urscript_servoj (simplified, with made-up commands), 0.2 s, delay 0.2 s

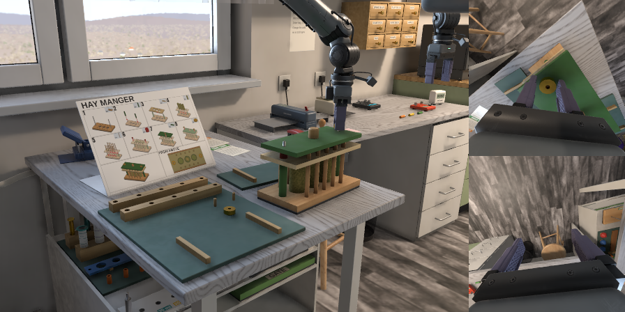R joints 63 73 -85 142 -83 -21 157, 254 -299 1042, 0 0 -100, 0 100 0, 94. L joints 83 38 -127 127 -58 -28 -142, 269 191 941, 0 1 -100, -73 69 0, 41. Torso joints 579. Base. Camera -606 1207 1253, 78 -55 -30, -58 -81 0
right: servoj([1.1070, 1.2789, -1.4855, 2.4801, -1.4495, -0.3640, 2.7442])
right: rq_move(0)
left: servoj([1.4435, 0.6709, -2.2225, 2.2094, -1.0085, -0.4969, -2.4706])
left: rq_move(145)
set_torso([0.579])
set_base([0.000, 0.000, 0.0000])

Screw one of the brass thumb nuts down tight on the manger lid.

right: servoj([1.1083, 1.2794, -1.4845, 2.4818, -1.4512, -0.3621, 2.7459])
left: servoj([1.3785, 0.7092, -2.1368, 2.2068, -1.0714, -0.5154, -1.6104])
set_base([0.000, 0.000, 0.0001])
